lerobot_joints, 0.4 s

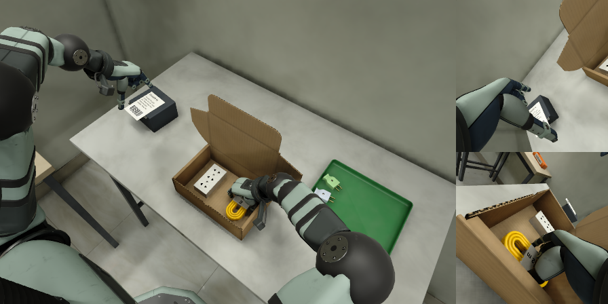R joints 117 14 36 95 2 -25 -87, 478 -6 16, 1 0 -100, -3 100 0, 42, tips 13 1 105, 12 76 105, 5 36 62, -9 34 56. L joints 160 -16 -53 117 -52 -17 -6, 457 327 252, 0 0 -100, -100 0 0, 61, tips 13 11 103, 13 -89 104, 5 -37 62, -8 -34 55. Torso joints 663. Base. Camera 174 -203 769, 45 36 -81, 62 -78 -1
{"right_j1.pos": 117.1, "right_j2.pos": 14.3, "right_j3.pos": 36.2, "right_j4.pos": 95.2, "right_j5.pos": 1.6, "right_j6.pos": -24.9, "right_j7.pos": -87.2, "right_grip.pos": 52, "right_thumb_x.pos": 12.6, "right_thumb_y.pos": 1.5, "right_thumb_z.pos": 104.5, "right_index_x.pos": 12.4, "right_index_y.pos": 76.2, "right_index_z.pos": 105.3, "right_middle_x.pos": 5.4, "right_middle_y.pos": 36.3, "right_middle_z.pos": 61.9, "right_ring_x.pos": -8.6, "right_ring_y.pos": 34.1, "right_ring_z.pos": 55.6, "left_j1.pos": 159.5, "left_j2.pos": -15.7, "left_j3.pos": -52.8, "left_j4.pos": 116.7, "left_j5.pos": -52.4, "left_j6.pos": -16.5, "left_j7.pos": -6.1, "left_grip.pos": 75, "left_thumb_x.pos": 12.7, "left_thumb_y.pos": 10.6, "left_thumb_z.pos": 103.2, "left_index_x.pos": 13.0, "left_index_y.pos": -88.9, "left_index_z.pos": 103.9, "left_middle_x.pos": 4.7, "left_middle_y.pos": -36.7, "left_middle_z.pos": 62.4, "left_ring_x.pos": -8.4, "left_ring_y.pos": -33.8, "left_ring_z.pos": 55.3, "t1.pos": 662.7, "forward.pos": 0.0, "left.pos": 0.0, "turn_left.pos": 0.0}

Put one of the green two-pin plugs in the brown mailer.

{"right_j1.pos": 118.9, "right_j2.pos": 15.7, "right_j3.pos": 38.2, "right_j4.pos": 96.1, "right_j5.pos": 4.0, "right_j6.pos": -26.3, "right_j7.pos": -87.1, "right_grip.pos": 52, "right_thumb_x.pos": 13.0, "right_thumb_y.pos": 1.5, "right_thumb_z.pos": 104.5, "right_index_x.pos": 12.4, "right_index_y.pos": 76.9, "right_index_z.pos": 105.3, "right_middle_x.pos": 5.4, "right_middle_y.pos": 36.3, "right_middle_z.pos": 61.3, "right_ring_x.pos": -8.6, "right_ring_y.pos": 34.1, "right_ring_z.pos": 55.7, "left_j1.pos": 159.5, "left_j2.pos": -15.7, "left_j3.pos": -52.8, "left_j4.pos": 116.8, "left_j5.pos": -52.4, "left_j6.pos": -16.5, "left_j7.pos": -6.2, "left_grip.pos": 75, "left_thumb_x.pos": 12.6, "left_thumb_y.pos": 10.3, "left_thumb_z.pos": 103.3, "left_index_x.pos": 13.4, "left_index_y.pos": -89.0, "left_index_z.pos": 104.2, "left_middle_x.pos": 4.7, "left_middle_y.pos": -36.6, "left_middle_z.pos": 62.3, "left_ring_x.pos": -8.4, "left_ring_y.pos": -33.8, "left_ring_z.pos": 55.2, "t1.pos": 663.0, "forward.pos": -0.1, "left.pos": -0.1, "turn_left.pos": 0.0}
